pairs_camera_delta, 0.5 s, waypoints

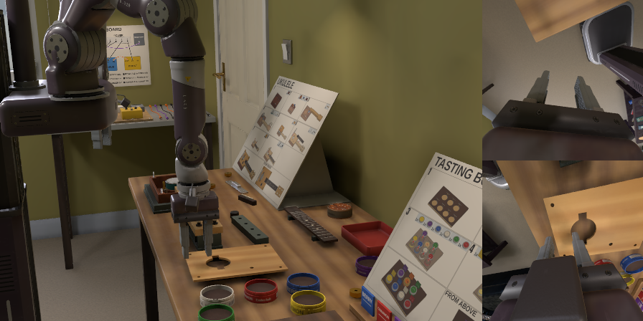R -94 191 1310, 3 97 24, 98 -8 20, 38. L -449 -56 1989, 3 97 24, -28 24 -93, 50. Base. Camera 549, -3 -97 -24

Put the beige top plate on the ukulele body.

R: position x=+1 y=+6 z=+2 grip=+18 | L: position x=+0 y=+0 z=+0 | base forward=+0 left=+0 turn_left=+0.0
